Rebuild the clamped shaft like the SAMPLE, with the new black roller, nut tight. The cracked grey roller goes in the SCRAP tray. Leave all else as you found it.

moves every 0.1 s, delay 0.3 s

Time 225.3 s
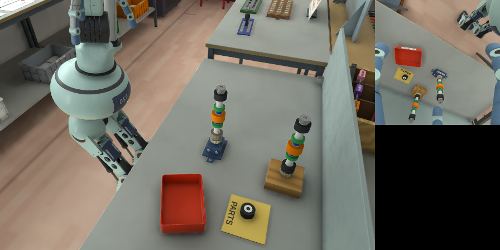C541 R448568416500600500534500594142t500418647i571541647m429541647e428519499

hold
B500498500
B501494500
B503489500
B504483500
B505477500
B506473500
B507469500
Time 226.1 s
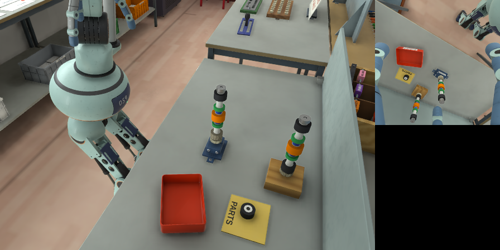C541 R448567412500600500534500594142t500418647i571541647m429541647e427519495

B507467500
B507465500
B507464500
B507466500
B508467500
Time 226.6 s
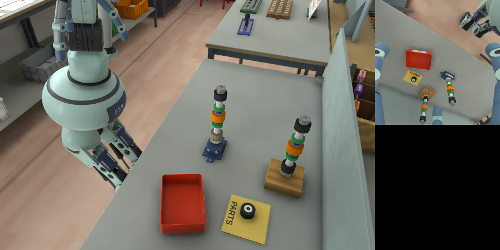C541 R445567394500600500534500594142t500418647i571541647m429541647e425519478

B507469499
B506473499
B505477500
B504481500
B503487500
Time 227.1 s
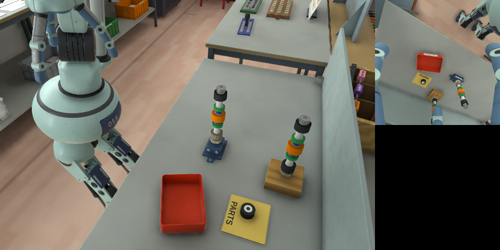C541 R443568376500600501534499594142t500418647i571541647m429541647e423519460

B502493500
hold
hold
hold
hold
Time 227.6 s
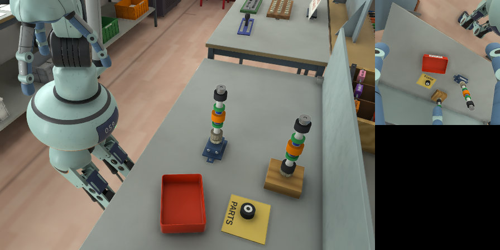C541 R442568370500600501534499594142t500418647i571541647m429541647e422519453

hold
R503501502500502500500t500509500i492495500m508495500
R507503506500505500500t500512500i490494500m510494500
R514506510500509500500t500511500i490495500m510495500
R520509515500513500500t500508499i491495499m509495499
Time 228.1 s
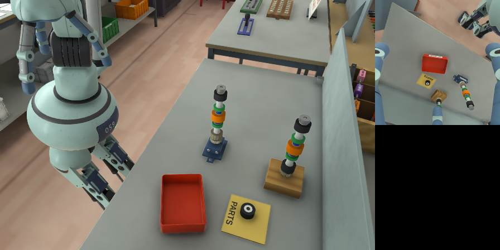C541 R443568371500600500536500593138t500423647i567538647m433538647e422519454

R524512518500515500500t500506500i491495500m509495500
R525512520500517500500t500505500i491494500m509494500
R527513520500518499500t500506500i490494500m510494500
R527513520500518499500t500507500i490494500m510494500
R527513520500518499500t500508500i490495500m510495500
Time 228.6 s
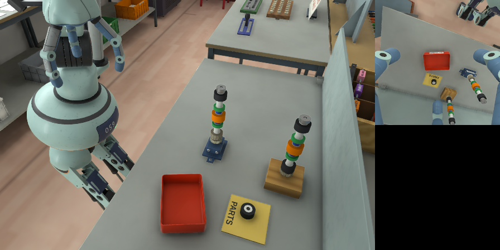C541 R453573379499600500557500582110t500435647i553531647m447531647e422518460

R527512520500518499500t500508500i490494500m510494500
R527512520501518500500t500508500i490494500m510494500
R526513520501518500500t500508500i490494500m510494500
R527513520500518499500t500509500i489494500m511494500
R527512520500518499500t500511500i490494500m510494500
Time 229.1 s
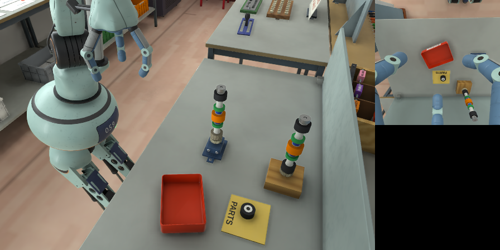C541 R468580390499600500581501558080t500446647i539523647m461522647e422517464

R527512520501518499500t500512500i495497500m505497500
R527513520501518499500t500512500i496498500m504498500
R527513520500518499500t500512500
R527513520500518499500t500507498i487493496m513493496
R527513520501518500500t500504500i499499500m501499500
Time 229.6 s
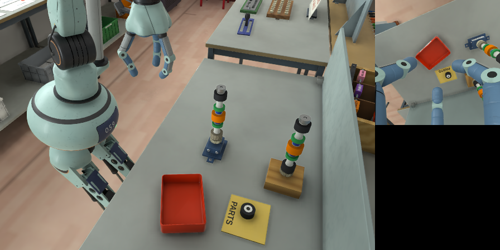C541 R483587401500600500596500527052t500462647i528516647m472516647e423517464

R526512519501518500500t500502500
R526513520500518499500
R527513521500518499500
R527513521501518499500m499501500
R527512519501518499500
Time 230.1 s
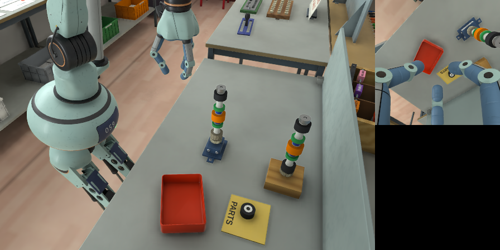C541 R498594413500600500600500493042t500470646i525514647m475514647e427518462

R528513520500519499500
R527513520500518500500
R526512520501518500500
R526512519501517499500
R524512518500516499500
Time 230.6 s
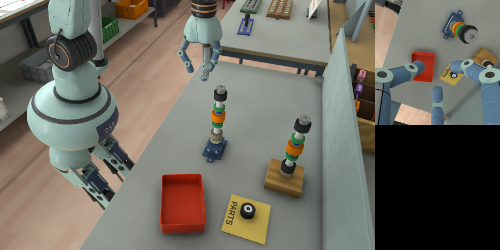C541 R513602424499600499591500459043t500470646i526515647m474515647e436521460

R522510516500515499500
R515507511500510499500
R509504507501509500500
R504501503501524500500
R501501501500540500500
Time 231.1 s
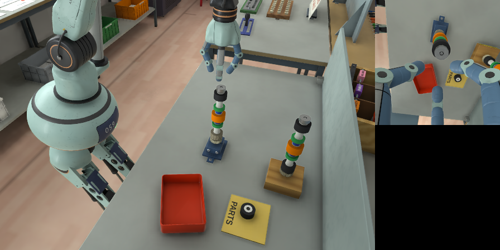C541 R525607433500600499576500435044t500470646i526515647m474515647e444524460

R500501500500548500500
R500500500500550499500
R500500500500549499500
R499500500500550500500
R500500500501550500500
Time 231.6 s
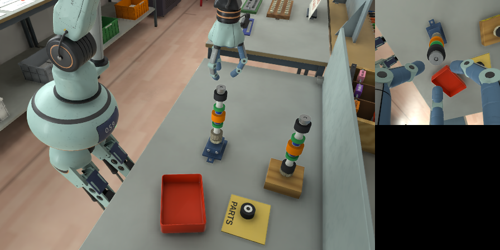C541 R526608434500600500516500401044t500470646i526515647m474515647e445525460

R500500500501550500500
R500500500500550500500
R500500500500548500500
R500500500500541500500
R500500500500529500500
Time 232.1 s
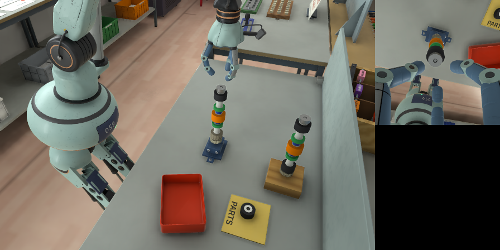C541 R526608434500600500429500430044t500470646i526515647m474515647e445525460

R500500500500516500500
hold
hold
R500503500500503500500i499499500m501499500
R500506501500506500500t500504499i494497498m505497498
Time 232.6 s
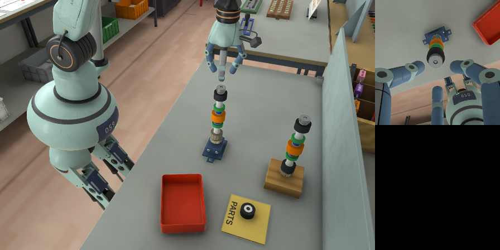C541 R526608434500600500405500469044t500470646i526515647m474515647e445525460

R501511502500510500500t500501500i499500500m501500500
R501514502500514500500t500504499i495497498m505497498
R501516502500516500500t500499501i502501501m499501501
R500517502500516500500
R500517501500516500500
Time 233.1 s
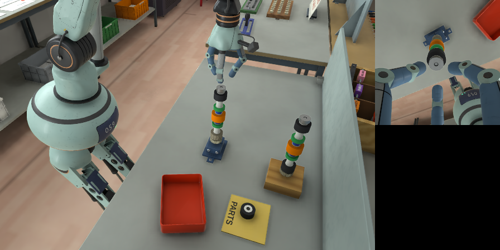C541 R527613435500600500401500487036t500473646i522513646m477513646e446525460

R500517501500515500500
R501513500500512500500
R500508500500508500500
R500503500
R500501500
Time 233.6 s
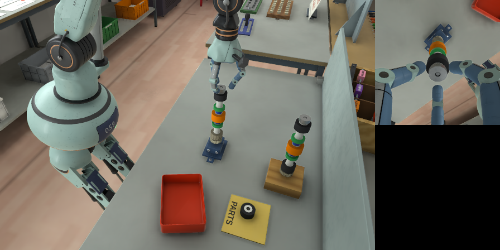C541 R527621435500600500401500512040t500472647i524514647m476514647e449527459

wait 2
Rt500506500i495497500m504497500
hold
Rt500506500m504497500
Rt500506500i495497500m505497500
Rt500506500i495497500m505498500
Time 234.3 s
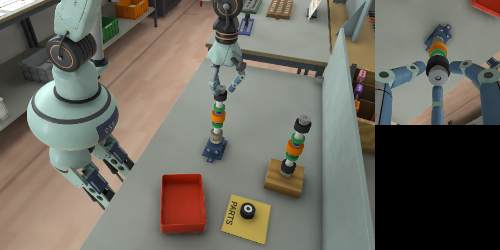C541 R527622435500600500401500515036t500474647i523513647m477513647e449527459

Rt500506500i495497500m505498500
Rt500504498i495497498m505497498
Rt500511494i485492492m514492492
Rt500518490i477487485m522487486
Rt500520489i475486483m524486484
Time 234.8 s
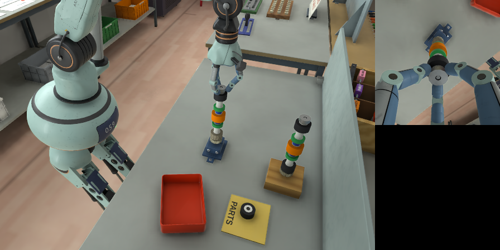C541 R527622435500600500401500515025t500481647i518510648m482511647e449527459

Rt500519490i476486484
Rm523486485
Ri476487485
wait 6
R500499501500495500500
R500499501500490500500
R500499500500489500500
R500499500500489500500
R500499501500490500500i478485485m525489486
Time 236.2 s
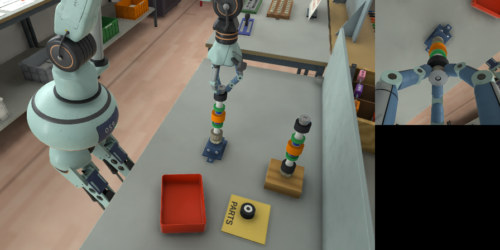C541 R527622435500600500400500509022t500482646i517510646m482509646e449527459

R500499501500490500500
R500499501500490500500i479483485m526491485
R500499501500490500500
R500499501500491500500i481481485m527492485
R499499501500491500500
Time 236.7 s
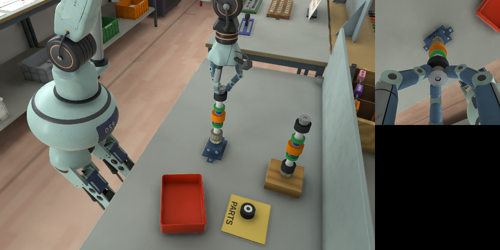C541 R527622435500600500401500490022t500482646i514513646m481507646e449527459

R499499501500490500500
R500499501500489500500i481481486m528492485
R500499501500488500500
R500499501500487500500
R500499500500486500500
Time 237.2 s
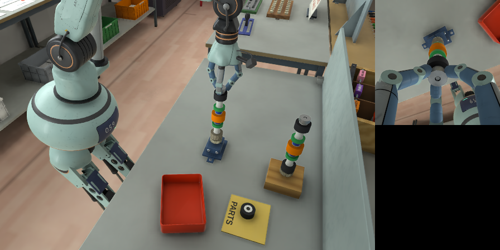C541 R527622435500600500404500473022t500482646i516511646m481508646e449527459

R500499499500485500500i476486485m523487486
R500499499500484499500
R500499499500484499500
R500499499500489500500i475487485m522486486
hold
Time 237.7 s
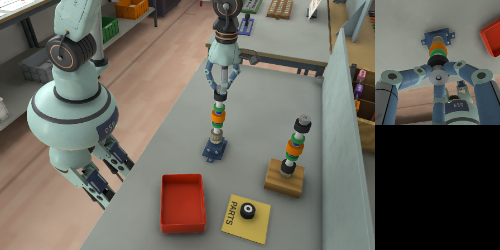C541 R527622436500600500414500448022t500482646i519508647m485512646e449527459

hold
R501499499500479500500
R501499499499457500500t500517491i477488486m521488487
R500499499499449500500t500516492i479488487m521488488
R500499499500448500500i480488488m520489488
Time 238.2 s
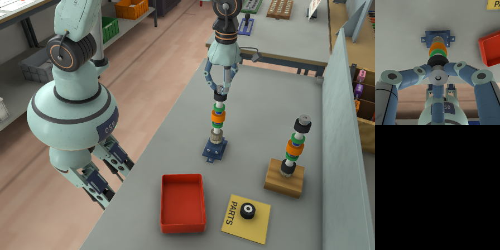C541 R526622436500600500425500434022t500482646i518509647m484511646e449527459

R501499499500448500500t500515492
R501499499500448500500t500515493
R501499500500448500500
R501499500500447500500i481489489m520491489
R501499500500448500500
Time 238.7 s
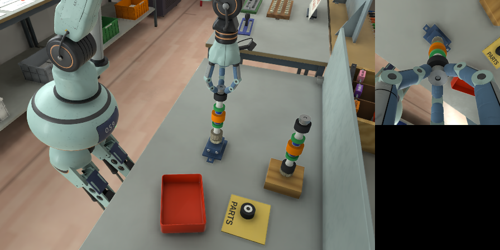C541 R526622436500600500520500402023t500481646i517509646m483509646e449527459

R501499500500448500500t500515493
R501499500500448499500i482489489
R501499500500448499500
R501499500499448500500
R501499500499447500500
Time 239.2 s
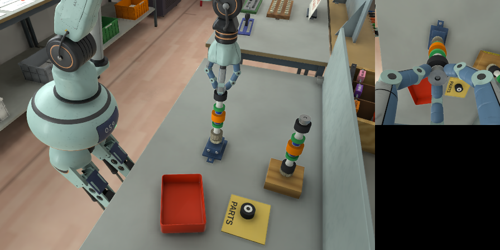C541 R526622436500600500589500454023t500481646i517509646m482509646e449527459

R501499500500448500500
R501499500500447500500
R501499500500448500500
R501499501500449500500
R501499501500448500500
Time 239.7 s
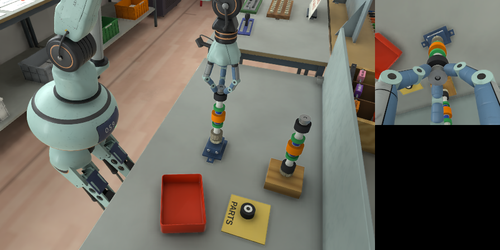C541 R526622435500600500582500558023t500481646i517509646m483510646e449527459

R501499501500448500500
R501499501499448499500
R501499501499448499500
R500499501500447500500i480490489m518490490
R500499501500447500500
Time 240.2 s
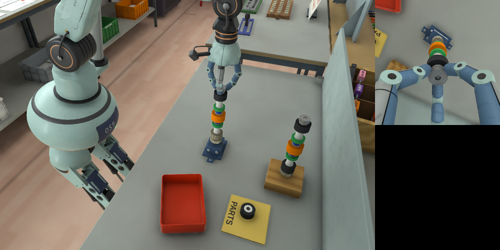C541 R526622435500600500508500600023t500481646i518509646m483510646e449527459

R500499501500448500500
R500499501500452500500t500511495i485492492m514492493
R500499501500468500500t500504499i495497498m505497498
R500499500500486500500t500499500i501500500m499501500
Rt500497500i503501500m498502500
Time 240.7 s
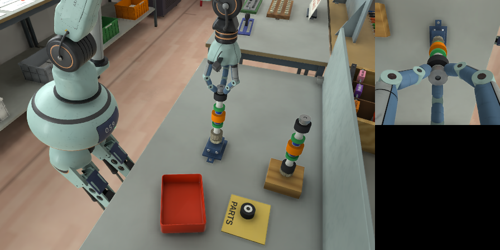C541 R527622435500600500422500562023t500481646i518509646m483510646e449527459

Rt500495500i504502500m496503500
Rt500494499i504503499m496503499
Rt500496500i502502500m497502500
hold
hold
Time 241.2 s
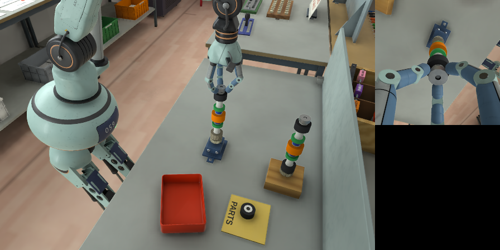C541 R527621435500600500410500544031t500477647i521511647m480512647e449527459

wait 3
R500501500500522500500
R500501500500544500500
R500500500500550500500
R500499500500552500500
R500500500500553500500
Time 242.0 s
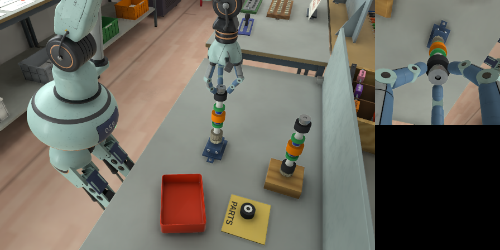C541 R527622435500600500423500563036t500474647i523513647m478513647e449527459

R500500500500552500500
R500500500501551500500
R500500500501552500500
R500500500500552500500
R500500500500552500500
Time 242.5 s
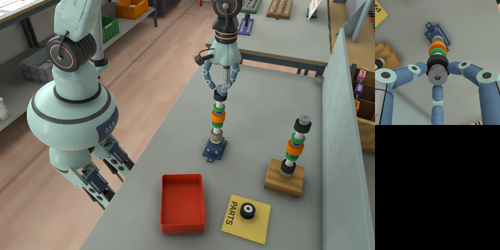C541 R526622435500600500510500599036t500474647i523513647m478513647e449527459

R500500500500551500500
R500500500501551500500
R500500500501552500500
R500500500500551500500
R500500500500553500500
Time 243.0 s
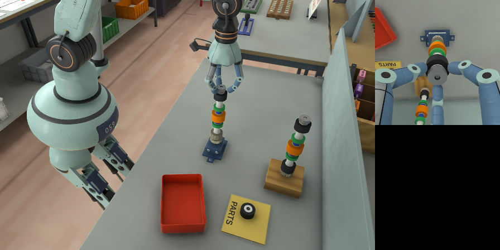C541 R526622435500600500593500537036t500474647i523513647m478513647e449527459

R500500500500552500500
R500501500500551500500
R500501500501552500500
R500500500501553500500
R500500500500553500500
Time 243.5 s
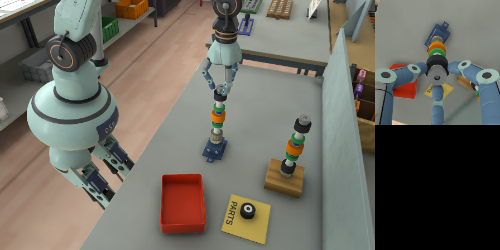C541 R526622435500600500588500452036t500474647i523513647m478513647e449527459

R500500500500553500500
R500500500500551500500
R500500500500552500500
R500500500500551500500
R500500500500552499500
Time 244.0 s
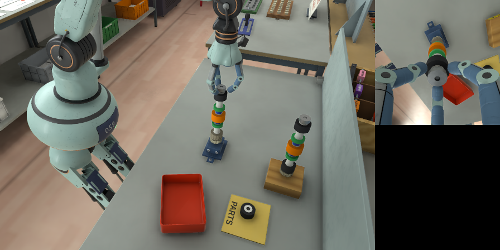C541 R527622435500600500507500400036t500474647i523513647m478513647e449527459

R500500500500551499500
R500500500500551500500
R500500500501551500500
R500500500501551500500
R500500500500548500500t500505500i495498500m504497500
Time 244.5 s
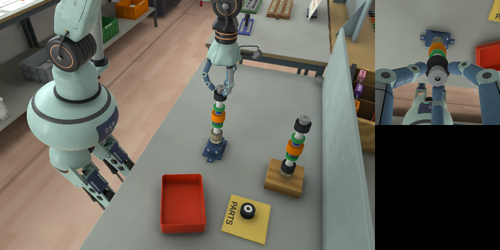C541 R526622435500600500421500439036t500474647i523513647m478513647e449527459

R500500500500533500500
R500500500500514500500t500505500i495497500m504497500
Rt500505500i495497500m504498500
Rt500501499i498499499m501499499
Rt500504498i494497497m505497497
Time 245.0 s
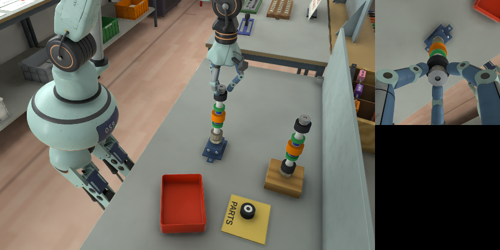C541 R526622435500600500401500513028t500478647i519511647m480511647e449527459

Rt500507496i490495494m509494495
R500500500500496500500t500506498i492495496m508495497
R500500500500478500500t500506498
R500499501500459500500i493496497
R501499500500451500500i492495497m509497497
R501500500499448500500t500507497i491494496m510496496
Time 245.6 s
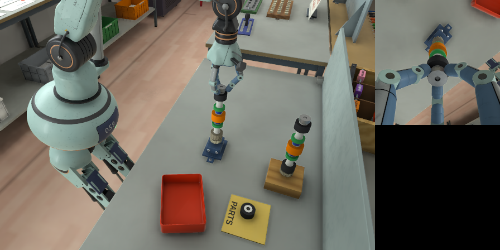C541 R526622435500600500400500499025t500480646i517511646m481510646e449527459

R500500500499448500500t500508497i490493495m511495495
R500499500500448500500m512495495
R500499500500447500500
R500500500500449500500i491492495
R500500500500448500500
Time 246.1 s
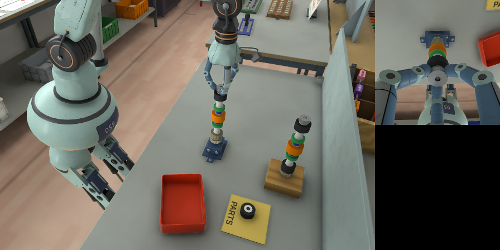C541 R527622435500600500436500423024t500480646i517511646m482510646e449527459

R500499500500449500500
R500499500500449500500
R500500500500449500500
R500500500499447500500
R501499500499448500500
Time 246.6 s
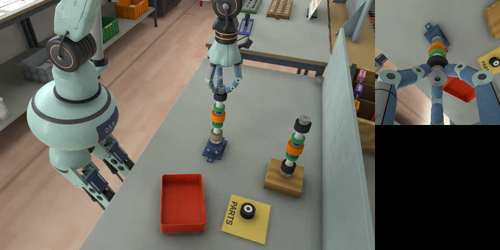C541 R526622436500600500528500404024t500480646i517510646m482510646e449527459

R501499500500449500500
R500500500500448500500
R500500500500448500500
R501499500500448500500
R501499500500448500500
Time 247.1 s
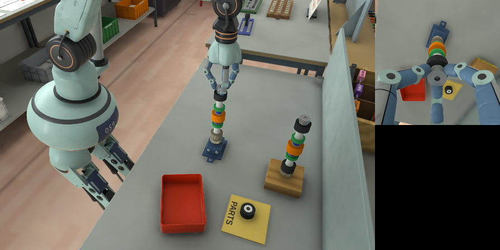C541 R526622435500600500596500471024t500480647i517510646m482510646e449527459

R500500500500447500500
R500500500499448500500
R501499500499449500500
R501499500500448500500
R500500500500448500500
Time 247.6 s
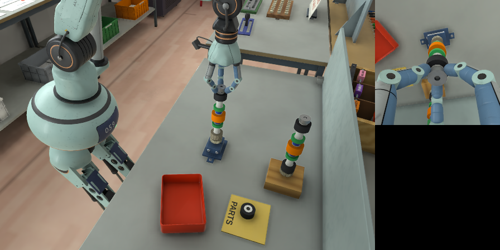C541 R526622435500600500576500565024t500480647i517510646m482510646e449527459

R500500500500449500500
R501499500500448500500
R501499500500448500500
R500500500500447500500
R500500500500447500500
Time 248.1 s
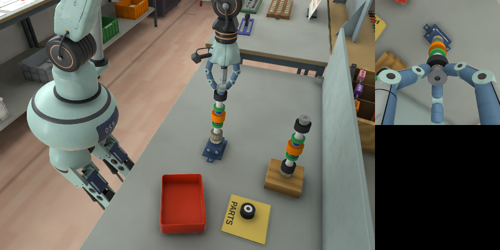C541 R526622435500600500489500599024t500480647i518510646m483510646e449527459

R500499500500452500500t500506497i492495496m508496496
R500499500500468499500t500502499i497498499m503499499
R500500500500487499500t500499500i501500500m499501500
R500500500500496500500t500497500i503501500m498501500
Rt500495500i504502500m496502500
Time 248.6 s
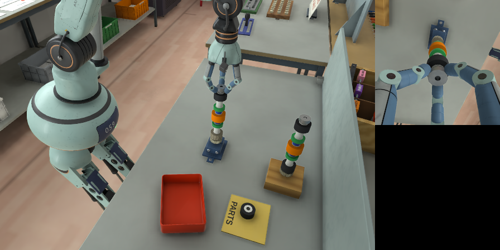C541 R526622435500600500412500547025t500480646i518510647m482510646e449527459

hold
Rm498501500
R500500500500504500500m499501500
R500500500500522500500
R500500500500541500500
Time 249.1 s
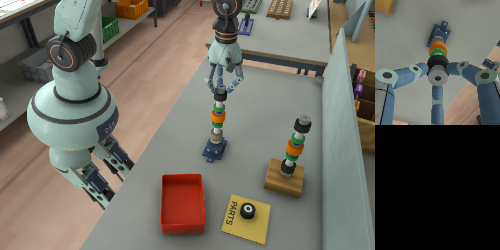C541 R527622435500600500410500544034t500475647i522512647m479512647e449527459

R500499500500550500500
R500499500500552500500
R500500500500552500500
R500500500500552500500
R500500500501552500500
